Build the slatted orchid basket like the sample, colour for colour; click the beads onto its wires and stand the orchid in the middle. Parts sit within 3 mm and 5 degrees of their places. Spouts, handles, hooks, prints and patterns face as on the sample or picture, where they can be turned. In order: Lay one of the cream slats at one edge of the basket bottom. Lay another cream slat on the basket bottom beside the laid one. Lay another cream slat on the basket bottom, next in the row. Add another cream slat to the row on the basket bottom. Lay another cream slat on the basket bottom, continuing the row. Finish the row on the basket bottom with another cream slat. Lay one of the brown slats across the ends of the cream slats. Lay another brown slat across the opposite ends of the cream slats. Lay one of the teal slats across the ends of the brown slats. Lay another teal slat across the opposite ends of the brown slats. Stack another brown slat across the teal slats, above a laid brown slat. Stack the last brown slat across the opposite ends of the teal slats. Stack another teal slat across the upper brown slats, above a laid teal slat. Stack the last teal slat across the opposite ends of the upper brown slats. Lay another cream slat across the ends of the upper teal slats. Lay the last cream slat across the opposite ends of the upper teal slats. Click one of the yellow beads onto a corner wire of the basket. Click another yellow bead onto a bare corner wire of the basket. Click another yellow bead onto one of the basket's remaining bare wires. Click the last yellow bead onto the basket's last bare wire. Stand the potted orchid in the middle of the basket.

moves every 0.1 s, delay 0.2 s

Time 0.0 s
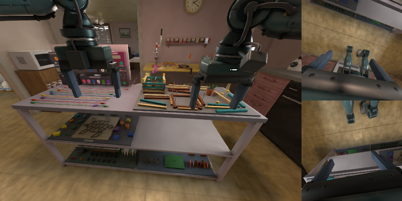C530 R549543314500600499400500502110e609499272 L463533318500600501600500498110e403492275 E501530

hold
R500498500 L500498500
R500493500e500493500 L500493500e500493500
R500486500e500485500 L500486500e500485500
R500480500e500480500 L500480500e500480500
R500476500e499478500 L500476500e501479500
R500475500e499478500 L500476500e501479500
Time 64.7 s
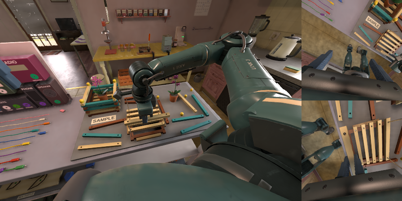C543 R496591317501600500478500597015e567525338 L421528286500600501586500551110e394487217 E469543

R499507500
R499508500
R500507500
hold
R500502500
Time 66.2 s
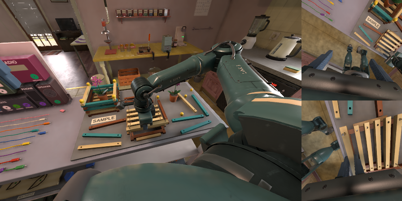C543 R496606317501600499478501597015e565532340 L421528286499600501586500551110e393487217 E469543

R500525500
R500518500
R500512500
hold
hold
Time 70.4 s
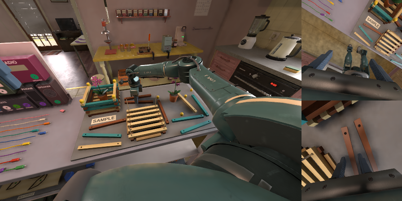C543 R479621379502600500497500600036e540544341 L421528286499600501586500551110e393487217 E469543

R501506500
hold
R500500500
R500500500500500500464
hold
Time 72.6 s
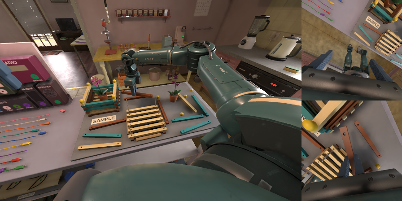C543 R478600372501600500522500598015e546531342 L421528286499600501586500551110e393487217 E469543

R498490481500518500500
R498491482500517500500
R497491482500517500500
R497492481499518500500
R497492481499518500500
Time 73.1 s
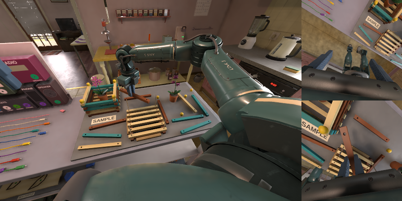C543 R477592360501600500555499583015e548527341 L421528286500600501586500551110e393487217 E469543

R498492482500518500500
R498492481500518500500
R498492481500518500500
R498492482500517500500e498491498
R497493482499517500500e498491498
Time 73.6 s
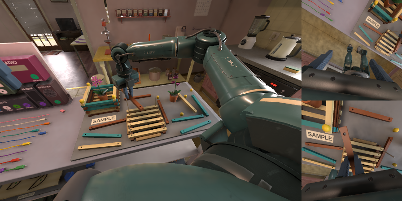C543 R475587350501600500580499560015e549524340 L421528286500600501586500551110e393487217 E469543

R497496482499518500500e497492498
R498505482500517500500
R498513484500515500500
R499517490499509500500
R500516497500504500500
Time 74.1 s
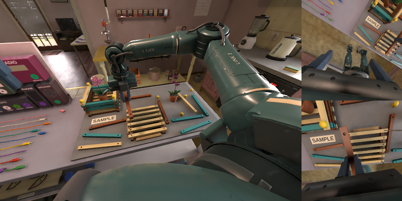C543 R474585340501600500595499531015e548520340 L421528286500600501586500551110e393487217 E469543

R500510500500501500500
hold
R500500500
hold
R500501500
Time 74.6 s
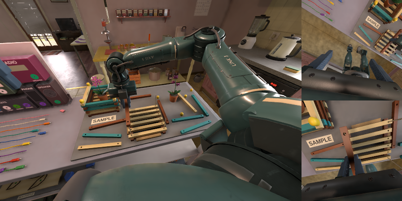C543 R474592338501600499597499522015e547522340 L421528286499600501586500551110e393487217 E469543

R500504500
R500507500
R500507500
R499507500
hold
R500502500
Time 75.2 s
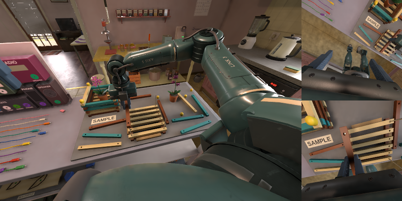C543 R474594338501600499597499522015e547523340 L421528286499600501586500551110e393487217 E469543

hold
hold
R500507500
R500516500
R500527500
R500534500
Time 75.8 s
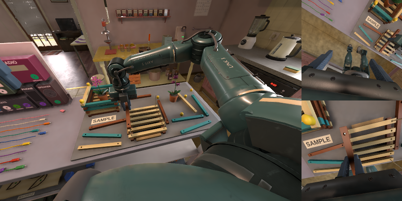C543 R473597338501600499597499522015e546524341 L421528286499600501586500551110e393487217 E469543

R500535500
R500531500
R500523500
R500515500
R500507500
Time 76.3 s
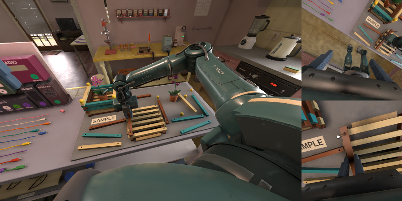C543 R474613338501600499597499523015e544533342 L421528286499600501586500551110e393487217 E469543

hold
hold
R500500500501500500510
hold
R500500500500500500500
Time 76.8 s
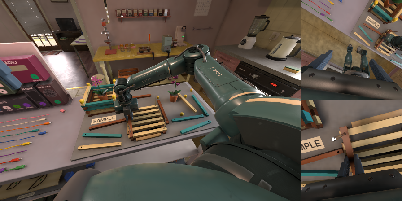C543 R474617338501600499597499523016e543535342 L421528286499600501586500551110e393487217 E469543

hold
R500496500
R500488501500501500500
R504481504500504500511
R512478510500509500500e514485499
R518482515500514500500
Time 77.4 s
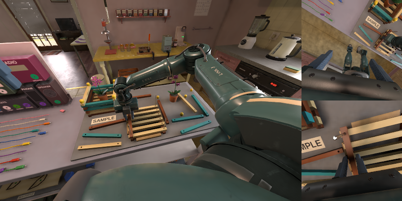C543 R474615338501600500598499522025e544534342 L421528286500600501586500551110e393487217 E469543

R520491518500517500500
R521499519500518500500
R522502519500518500500
R521503519500518500500
R520502520500518500500
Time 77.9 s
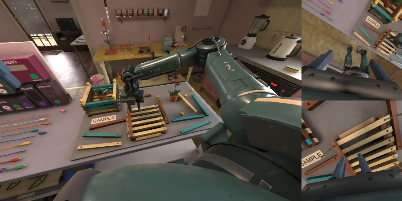C543 R483607345501600500600499496036e554529341 L421528286500600501586500551110e393487217 E469543

R518502520500518500500
R515502520500518499500
R511503521500518499500
R508503521500517500500
R505502522500517500500
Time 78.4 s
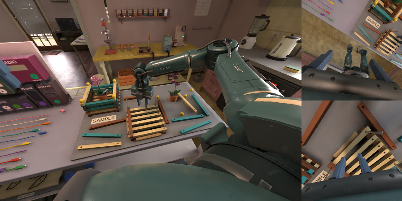C543 R492608355500600500594499466036e562530340 L421528286499600501586500551110e393487217 E469543

R502501523501518500500
R498502523501518500500
R496502523500518500500
R493502524500518500500
R490502525500518500500
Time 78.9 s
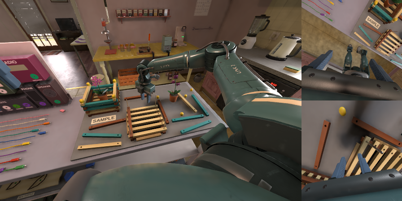C543 R495610369501600500575499434036e561532341 L421528286499600501586500551110e393487217 E469543

R488503524500517500500
R487502525501518500500
R486502526501518500500
R486502525500518500500
R487502523500516500500
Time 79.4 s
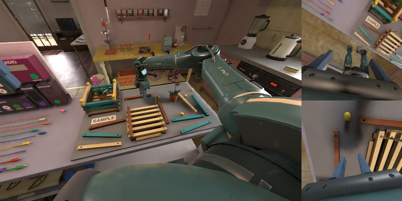C543 R491611381501600499551499414036e549535342 L421528286499600501586500551110e393487217 E469543

R490502519501513500500
R493501513501509500500
hold
hold
hold
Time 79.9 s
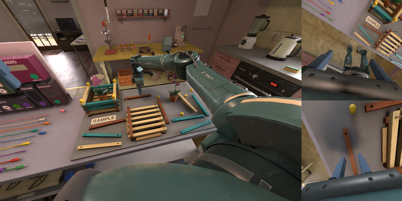C543 R484612393501600500523500403036e535540341 L421528286499600501586500551110e394487217 E469543

R501505501
R500512501
R500517500
R500519500
R500517500
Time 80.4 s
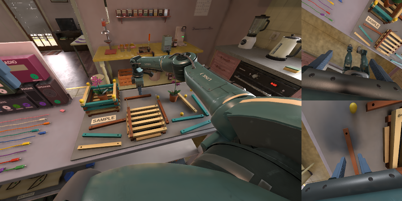C543 R484614393501600500523500403036e534541341 L421528286499600501586500551110e393487217 E469543

R500514500
R500511500
R500510500
R500506500
hold
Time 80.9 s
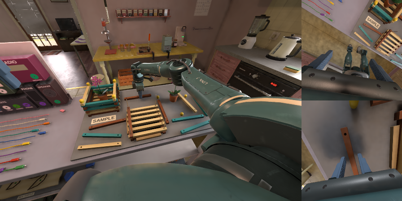C543 R484623393501600500523500403036e532546340 L421528286499600501586500551110e394487217 E469543

hold
R500500500500500500464
hold
hold
hold
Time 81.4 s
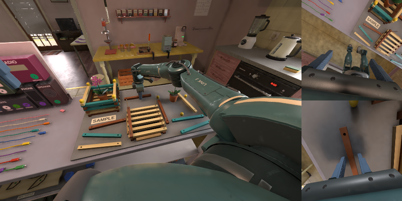C543 R484624393501600500523500403033e532547340 L421528286499600501586500551110e393487217 E469543

hold
hold
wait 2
R503495496500496500500
R507489491500491500500
R510482486500486500500e527477505
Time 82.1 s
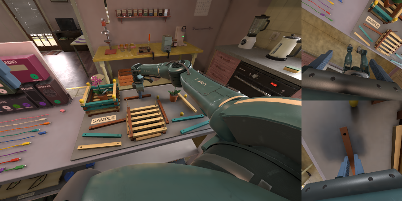C543 R484624393501600500523500403015e532547340 L421528286499600501586500551110e393487217 E469543

R512479482500483500500e531477505
R513478481499481500500e530480502
R513478481499481500500
R513478481500482500500
R513478481500481500500
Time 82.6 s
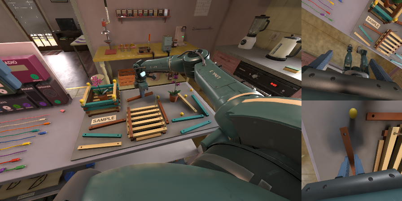C543 R489617386501600501544500410015e546537342 L421528286500600501586500551110e393488217 E469543

R513478481499481500500
R513478481499482499500
R513479481500482499500
R513479482500482500500
R513478482499481500500
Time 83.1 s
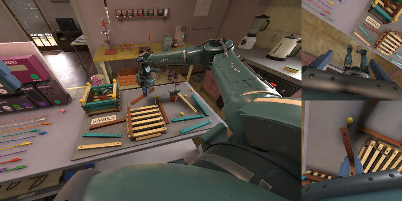C543 R496604376501600500573500432015e560530340 L421528286500600501586500551110e393487217 E469543

R513478481499482500500
R513478481500482500500
R513478481500481500500
R513478481500481499500
R513478481499482499500
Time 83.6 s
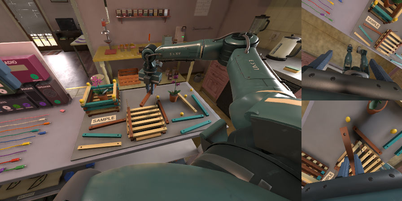C543 R503591365501600500593500464015e572525337 L421528286500600501586500551110e393487217 E469543

R512479481499482500500
R512483482500482500500e517493491
R513489482500482500500e515497492
R513498482499482500500e515503493
R510515485499485500500
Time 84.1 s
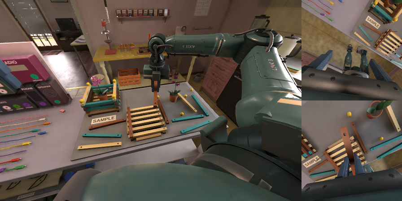C543 R510580354501600500600499499015e582522332 L421528286500600501586500551110e393487217 E469543

R507529490500490500500
R504529494500495500500
R501522498500498500500
R500511500
hold
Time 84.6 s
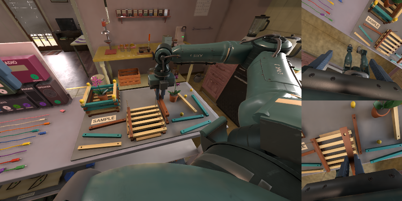C543 R515589347501600500598500522015e587527330 L421528286500600501586500551110e393487217 E469543

R500500500
hold
R500501500
R500504500
R500507500
R500508500
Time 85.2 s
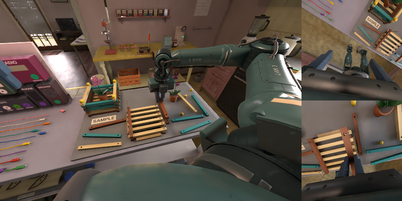C543 R515592347501600500597500522015e587528330 L421528286500600501586500551110e393487217 E469543

R500507500
hold
hold
hold
R500508500
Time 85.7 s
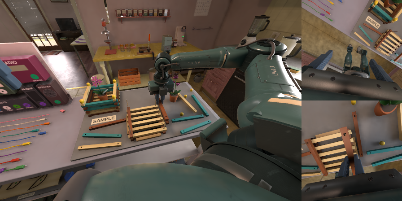C543 R515595347501600500597499522015e587529331 L421528286499600501586500551110e393487217 E469543

R500517500
R500527500
R500534501e494508504
R500535500e494507504
R500531500
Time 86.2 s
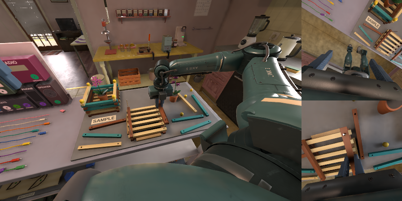C543 R515602347501600500597499522015e586531332 L421528286499600501586500551110e393487217 E469543

R500522500
R500514500
R500507500
hold
hold
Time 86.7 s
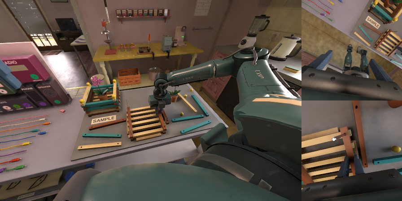C543 R515616347501600500597499522015e584534333 L421528286499600501586500551110e393487217 E469543

R500500500500500500510
hold
hold
hold
R500495500
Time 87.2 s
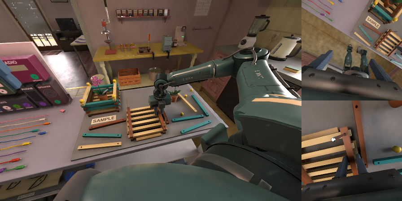C543 R515617347501600500597499522025e584535333 L421528286499600501586500551110e393487217 E469543

R501487500500499500500
R505481498500495500511
R511479495500489500500
R516484493500484500500
R518492493500481500500
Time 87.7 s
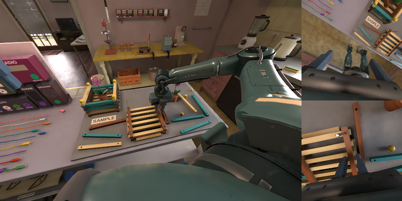C543 R517611346501600500596499528031e586533332 L421528286500600501586500551110e393487217 E469543

R519499493500481500500
R519502492500481500500
R519502492500481499500
R519502492500481499500
R519502493500481500500
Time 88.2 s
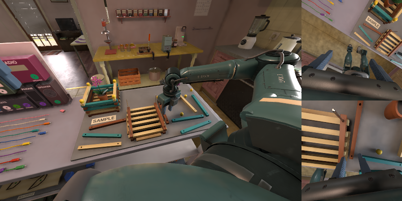C543 R526608342500600500581500559036e596534325 L421528286500600501586500551110e393487217 E469543

R519503493500481500500
R519503492500481500500
R519502492500481500500
R519502493500481500500
R519502492499481499500
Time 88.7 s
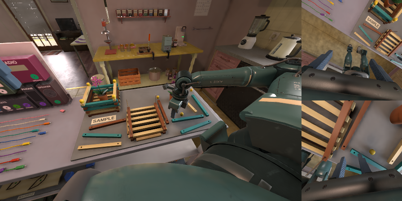C543 R537609338500600500554500584036e606538317 L421528286500600501586500551110e393487217 E469543

R520502492500481499500
R519502493500481500500
R519502493500481500500
R519503492500481500500e513508476
R519503492500481500500e512509476
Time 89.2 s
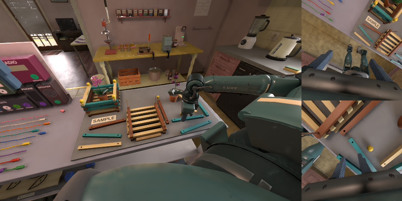C543 R547610334500600499521500598036e614541306 L421528286500600501586500551110e393487217 E469543

R519502492500481500500e510509476
R519502492500480499500e510508476
R519502493500481499500
R518502493499482500500
R516502493499484500500
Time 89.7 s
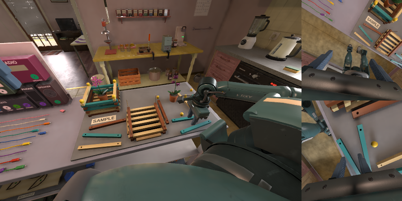C543 R556611330500600500488500599036e620545292 L421528286500600501586500551110e393487217 E469543

R511501495500489500500
R505500498500495500500
hold
hold
hold
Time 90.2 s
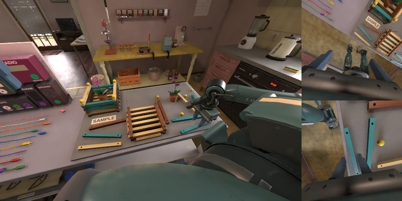C543 R563612327500600499465501594036e623547283 L421528286499600501586500551110e393487217 E469543

R500506500
R500512500
R500517500
R500519500
R500517500
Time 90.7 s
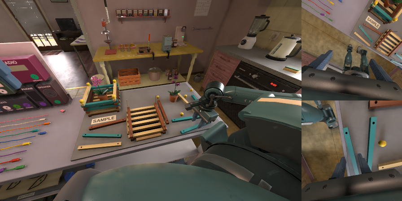C543 R563615327500600499465501594036e623546284 L421528286499600501586500551110e393487217 E469543

R500514500
R500512500
R500510500
hold
R500502500
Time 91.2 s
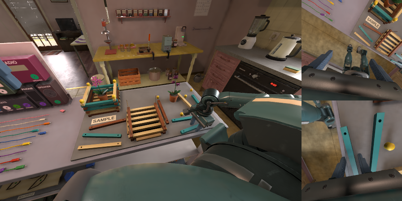C543 R563624327500600499465501594036e622545287 L421528286499600501586500551110e393487217 E469543

hold
R500500500500500500464
hold
hold
hold
hold
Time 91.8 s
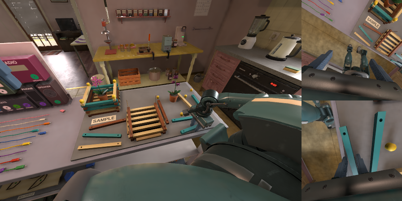C543 R563624327500600499465501594022e622545288 L421528286499600501586500551110e393487217 E469543

hold
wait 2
R499491500
R498481500
R494468502
R488459505
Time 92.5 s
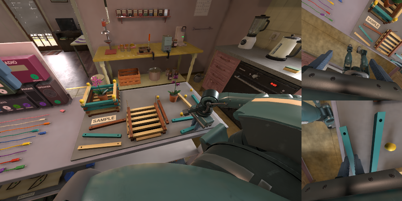C543 R563624327500600499465501594015e622545287 L421528286499600501586500551110e393487217 E469543

R476459510500501500500
R465465514500502500500
R457474517500502499500
R453483519500502500500
R451487520500502501500
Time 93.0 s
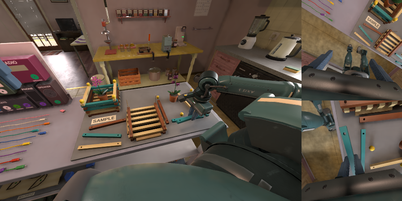C543 R555605330500600499466501594015e619543296 L421528286499600501586500551110e393487217 E469543

R451488519500503501500e460481545
R450489519500503500500e455479542
R450488520500502500500
R450488520500502501500
R450488520501502501500
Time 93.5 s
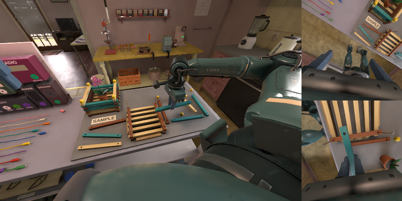C543 R530596341501600499471501596015e598533323 L421528286499600501586500551110e393488217 E469543

R451489519501502500500
R451489519500503500500
R452490519
R457494517501502501500e458493509
R472503512
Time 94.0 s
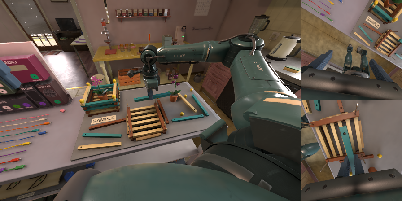C543 R500589353501600499476501597015e572526337 L421528286499600501586500551110e394487217 E469543

R487511506
R497511502500500500500
hold
hold
hold
